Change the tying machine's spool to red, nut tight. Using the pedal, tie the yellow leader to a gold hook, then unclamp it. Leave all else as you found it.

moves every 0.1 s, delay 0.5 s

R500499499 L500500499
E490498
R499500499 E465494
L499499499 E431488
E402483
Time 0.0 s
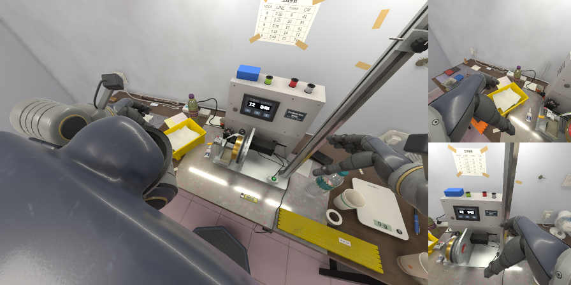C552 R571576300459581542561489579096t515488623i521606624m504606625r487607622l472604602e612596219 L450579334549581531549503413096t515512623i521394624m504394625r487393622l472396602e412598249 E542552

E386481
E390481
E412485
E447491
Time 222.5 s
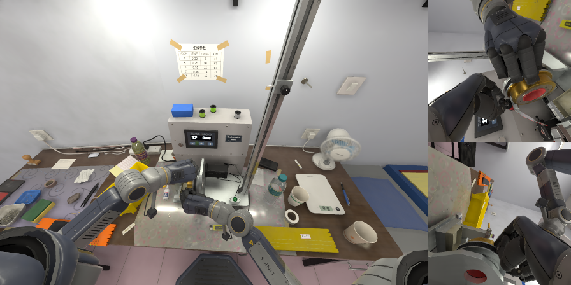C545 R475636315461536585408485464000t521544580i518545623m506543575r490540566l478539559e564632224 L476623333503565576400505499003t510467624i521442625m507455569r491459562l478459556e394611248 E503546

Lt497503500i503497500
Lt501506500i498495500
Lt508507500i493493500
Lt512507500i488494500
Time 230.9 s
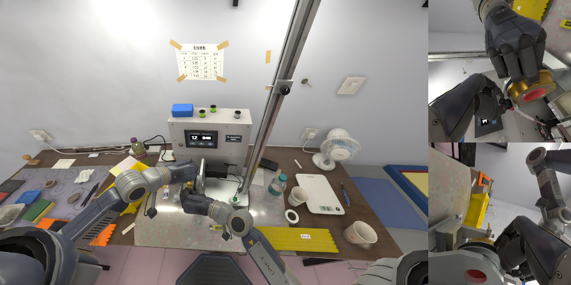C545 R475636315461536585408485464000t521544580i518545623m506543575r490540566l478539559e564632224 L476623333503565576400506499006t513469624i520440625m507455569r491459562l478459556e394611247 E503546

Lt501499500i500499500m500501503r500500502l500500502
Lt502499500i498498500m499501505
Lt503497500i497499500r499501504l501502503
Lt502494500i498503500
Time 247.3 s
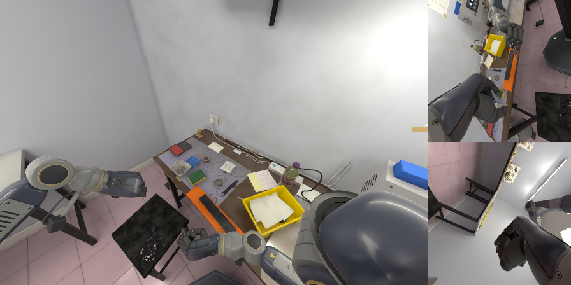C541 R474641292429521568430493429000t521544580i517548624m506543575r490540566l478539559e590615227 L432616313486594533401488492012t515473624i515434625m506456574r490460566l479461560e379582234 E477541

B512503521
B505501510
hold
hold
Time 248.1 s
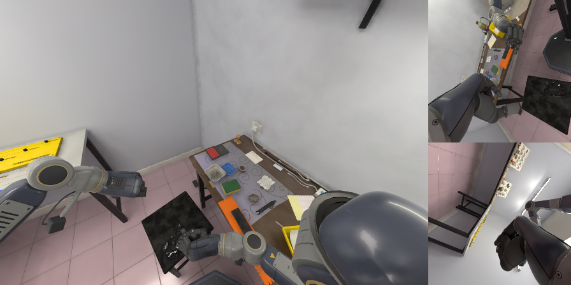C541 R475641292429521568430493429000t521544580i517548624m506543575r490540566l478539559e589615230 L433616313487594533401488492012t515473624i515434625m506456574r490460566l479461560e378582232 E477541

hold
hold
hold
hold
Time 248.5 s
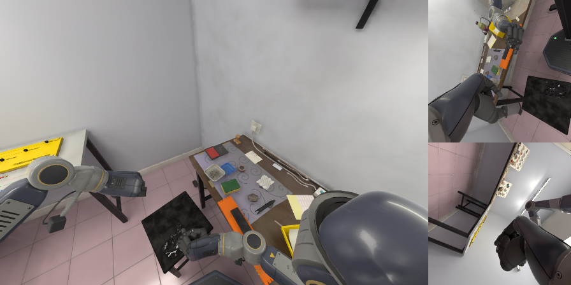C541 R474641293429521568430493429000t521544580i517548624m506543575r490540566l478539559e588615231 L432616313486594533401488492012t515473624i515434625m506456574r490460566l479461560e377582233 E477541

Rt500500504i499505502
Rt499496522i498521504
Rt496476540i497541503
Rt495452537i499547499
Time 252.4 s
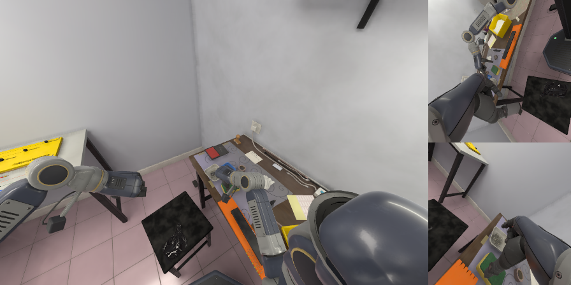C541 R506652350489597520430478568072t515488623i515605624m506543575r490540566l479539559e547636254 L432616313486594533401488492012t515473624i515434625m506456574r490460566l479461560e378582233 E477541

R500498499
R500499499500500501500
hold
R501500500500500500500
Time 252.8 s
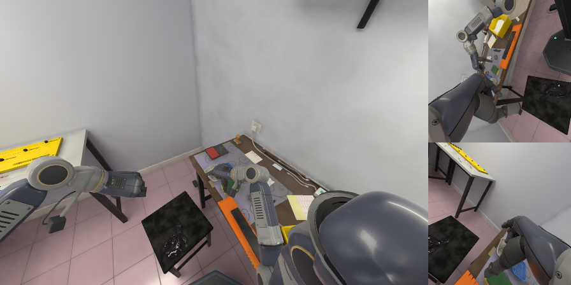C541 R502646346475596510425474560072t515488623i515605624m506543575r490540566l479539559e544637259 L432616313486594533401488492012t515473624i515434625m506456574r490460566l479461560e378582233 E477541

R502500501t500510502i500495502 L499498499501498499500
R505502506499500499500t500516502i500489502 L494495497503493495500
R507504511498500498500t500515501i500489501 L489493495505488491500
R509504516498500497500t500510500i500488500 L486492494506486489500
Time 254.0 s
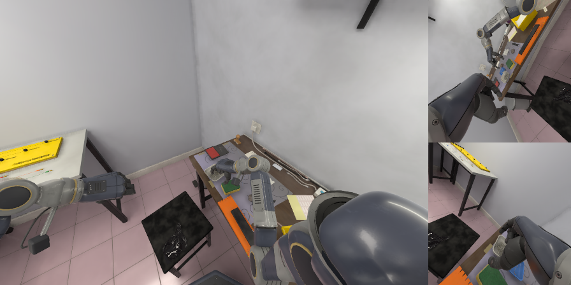C541 R507648356477597504423480560039t515511624i515585625m506543575r490540566l479539559e541636271 L425612311495591541406510467012t515473624i515434625m506456574r490460566l479461560e380593216 E477541

R513507522498500496500t500504500 L488492495506486490500
R512507522498500496500t500504500i500497500 L488492494506486490500e520515482
R512507521498501497500t501504499i501496499m500501499 L488492494506487490500e520515484
R512508521499500497500t500501500i500499500m500501500 L487493494506487490500e522516487
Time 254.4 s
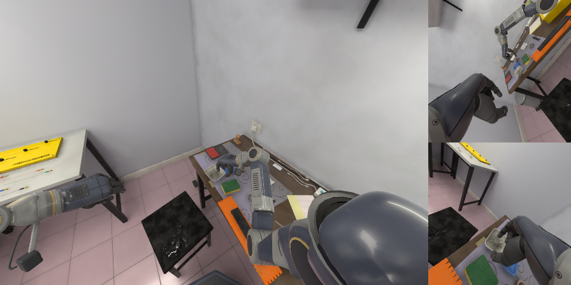C541 R512652366483598500422486560019t515523625i515570626m506543575r490540566l479539559e540634281 L419608309499587549418527450012t515473624i515434625m506456574r490460566l479461560e386600203 E477541

R512510520499500497500t500502500 L488493495506486490500e523516488
R512513519499500498500 L488492495506486489500
R510515518499500498500 L488492494506486490500
R509517515 L488492494506486490500
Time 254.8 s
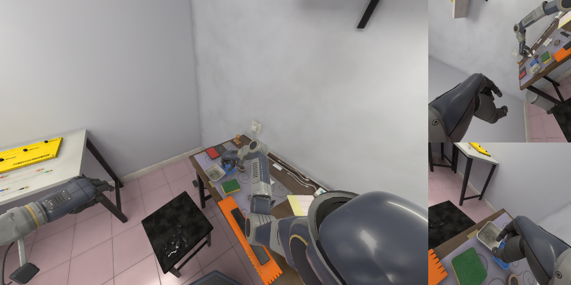C541 R517655376488599496421493561006t515531625i516560626m506543575r490540566l479539559e540630292 L413605307502582557436545438012t515473624i515434625m506456574r490460566l479461560e395608195 E477541

R507518511 L488492495506487490500
R505516508 L488493495506487490500
R504513506 L488492495506487490500e536524516
R503511505 L488492495506487490500e548533535
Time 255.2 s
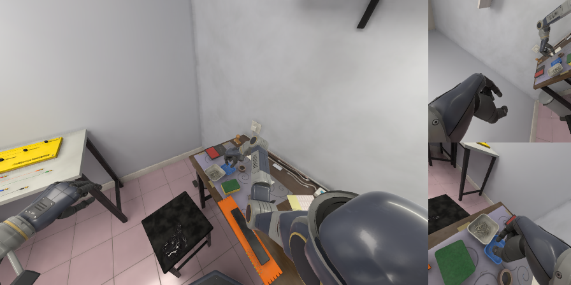C541 R523660385492599493421498561003t515534625i516559626m506544574r490540566l479539559e541625301 L408601305502576565458560432012t515473624i515434625m506456574r490460566l479461560e406615189 E477541

R503508504 L489494495505488491500e545528538
L494497496502493494500e525514522
L499499498500497498500e506503506
Le499500500
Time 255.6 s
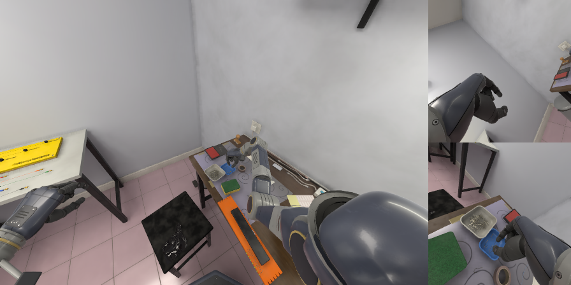C541 R525668390493599492421499561002t515534625i516559626m506544575r490540566l479539559e543622306 L402598303499569572483571432012t515473624i515434625m506456574r490460566l479461560e417622188 E477541

hold
R500500499
Rt500501500i500499500
R500501500
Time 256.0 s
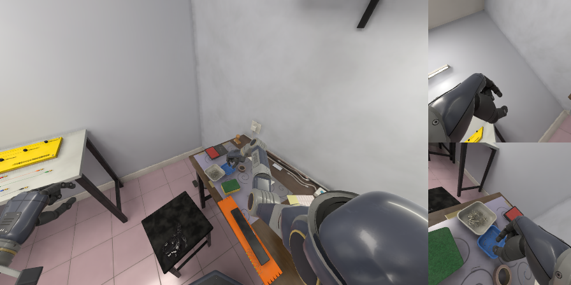C541 R526672392493599492421499561002t515534625i516559626m506544575r490540566l479539559e543621307 L397595302496564577504577436012t515473624i515434625m506456574r490460566l479461560e434633201 E477541

R500502500499501500500t500501500i500499500
R500503500
R500504501500501500500
R499504501
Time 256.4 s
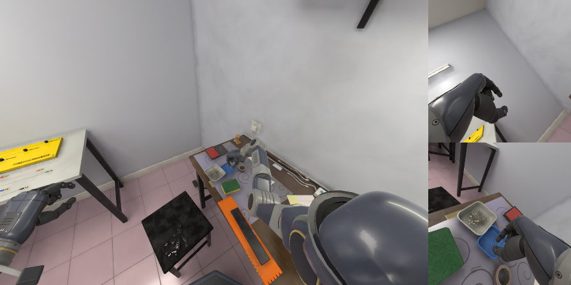C541 R526672392493599493421499561002t515534625i516559626m506544575r490540566l479539559e543621307 L397595302495565576504576436012t515473624i515434625m506456574r490460566l479461560e434633201 E477541

R499503501
R499502500500501500500
R500502500
R500505499
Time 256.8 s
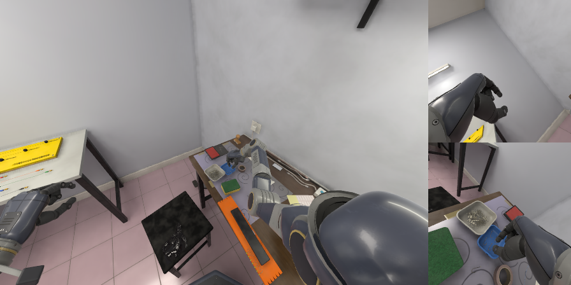C541 R526673393493599492421500562001t515535625i516558626m506544575r490540566l479539559e543620308 L397595302495565576504576436012t515473624i515434625m506456574r490460566l479461560e434633201 E477541

R500507499
R500509499
R501508499
R501506499
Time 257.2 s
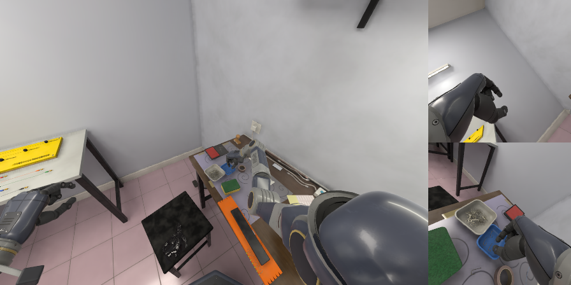C541 R526675393493599492422500563000t515536625i516558626m506544575r490540566l479539559e543620308 L397595302495565576504576436012t515473624i515434625m506456574r490460566l479461560e434633201 E477541

R500505499
R500504499
hold
hold
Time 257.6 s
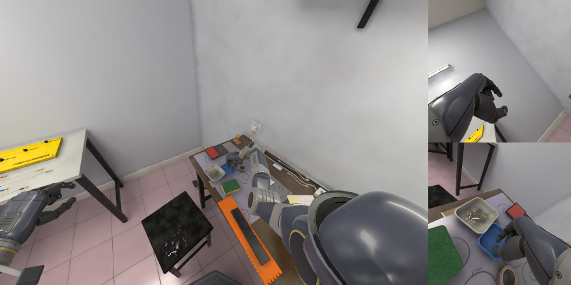C541 R526678393493599492422500563000t515536625i516558626m506544575r490540566l479539559e543620308 L397595302495565576504576436012t515473624i515434625m506456574r490460566l479461560e434633201 E477541

hold
hold
hold
R499499499
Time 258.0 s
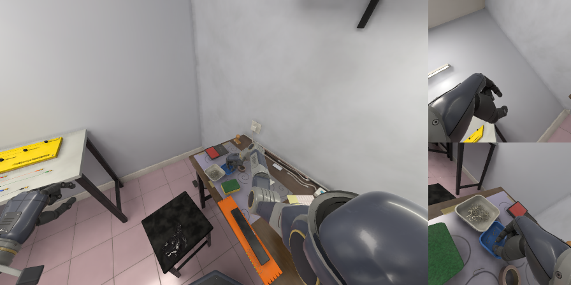C541 R526681393493599492422500563000t515536625i516558626m506544575r490540566l479539559e543620308 L397595302495565576504576436012t515473624i515434625m506456574r490460566l479461560e434633201 E477541

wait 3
R501501498
R502502498
hold
hold
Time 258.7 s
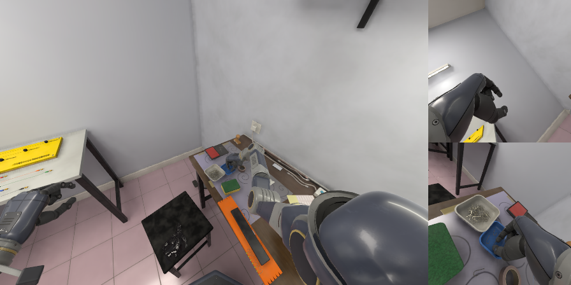C541 R526681393493599492422500563000t515536625i516558626m506544575r490540566l479539559e543620308 L397595302495565576504576436012t515473624i515434625m506456574r490460566l479461560e434633201 E477541

hold
hold
R500500499
R500501499
hold
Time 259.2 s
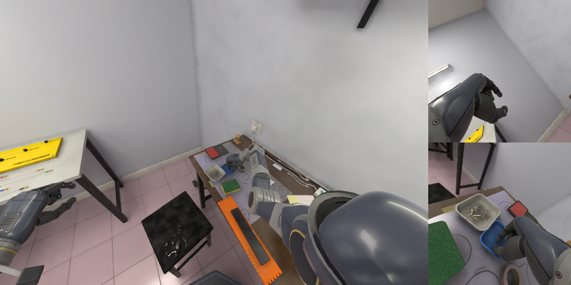C541 R526681393493599492422500563000t515536625i516558626m506544575r490540566l479539559e543620308 L397595302495565576504576436012t515473624i515434625m506456574r490460566l479461560e434633201 E477541

R500501499
hold
hold
L500500499
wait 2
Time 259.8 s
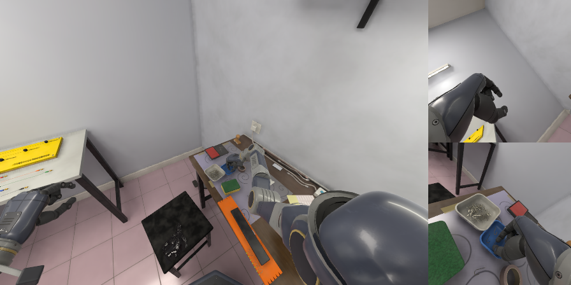C541 R526682393493599492422500563000t515536625i516558626m506544575r490540566l479539559e543620308 L397595302495565576504576436012t515473624i515434625m506456574r490460566l479461560e434633201 E477541

Rt499501500
hold
hold
hold
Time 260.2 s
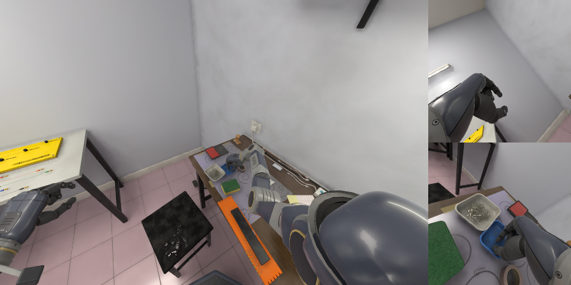C541 R526682394493599492422500563000t515536625i516558626m506544575r490540566l479539559e543620309 L397595302495565576504576436012t515473624i515434625m506456574r490460566l479461560e434633201 E477541

hold
hold
Rt500500499
hold
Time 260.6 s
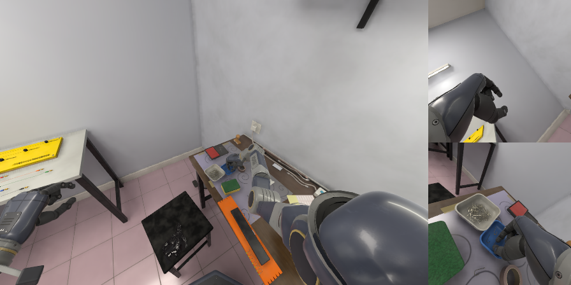C541 R526682394493599492422500563000t515536625i516558626m506544575r490540566l479539559e543620309 L397595302495565576504576436012t515473624i515434625m506456574r490460566l479461560e434633201 E477541

hold
hold
Rt500499501i500501500
hold
hold
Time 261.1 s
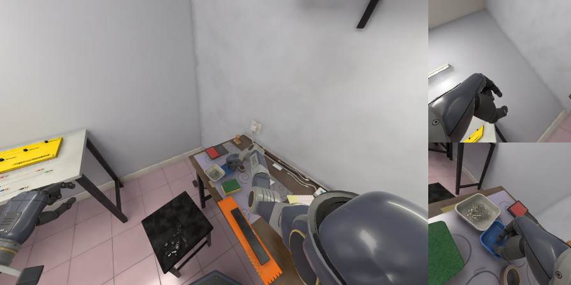C541 R526682394493599492422500563000t515536624i516558626m506544575r490540566l479539559e543620309 L397595302495565576504576436012t515473624i515434625m506456574r490460566l479461560e434633201 E477541

hold
hold
hold
hold
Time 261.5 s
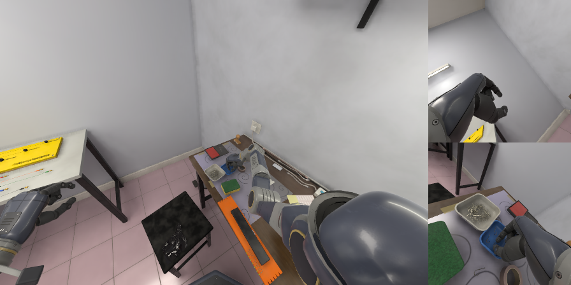C541 R526682394493599492422499563000t515536624i516557625m506544575r490540566l479539559e543620309 L397595302495565576504576436012t515473624i515434625m506456574r490460566l479461560e434633201 E477541

Rt500503500i500498500
Rt500505500i500496500
Rt500505500i500495500
hold
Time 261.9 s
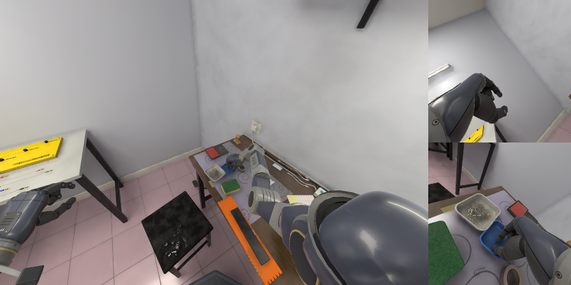C541 R526682394493599492422500563000t515536624i516558625m506544575r490540566l479539559e543620309 L397595302495565576504576436012t515473624i515434625m506456574r490460566l479461560e434633201 E477541

R500502499t501504498i501496498m500499499r500500499l500500499
Rm500499497r500500497l500500498
hold
R500500499t500504500i500497500m500500497r500500497l500501498
